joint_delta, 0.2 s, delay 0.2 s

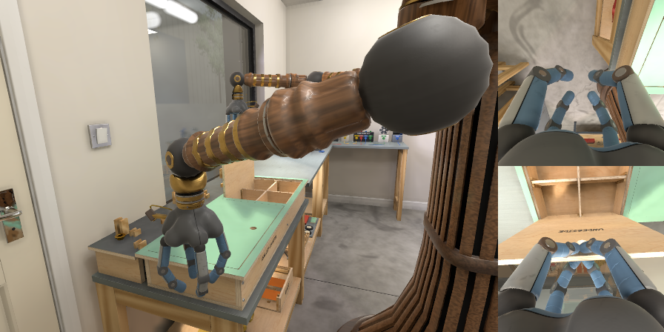R joints 43 92 -87 69 92 -93 -15, 830 -364 304, 0 2 -100, 75 67 1, 12, tips 0 -16 176, 13 -4 176, -2 15 176, -15 4 176. L joints 82 82 -108 105 77 -74 162, 563 532 72, 0 0 -100, 71 -71 0, 47, tips 0 33 179, 34 0 179, 0 -33 179, -34 0 179. Torso joints 401. Base. Camera 246 993 452, 36 -91 -22, -93 -36 -3

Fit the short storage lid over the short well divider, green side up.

R550505500596490533545488t496513492i481518486m515481487r520483486 L501502502503501499501500i500500500m500500500r501500499 T498 B500500500
